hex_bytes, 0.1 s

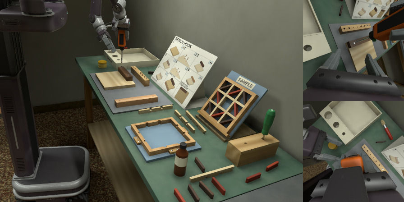R -147 396 1588, 6 88 48, 99 -1 -11, 46. L -217 485 1633, 53 71 -46, -16 -45 -88, 75. Base. Camera 637, 3 45 89, 100 -6 0

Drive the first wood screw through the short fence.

7FE80680D8008008009D280080080080080080034C800800800
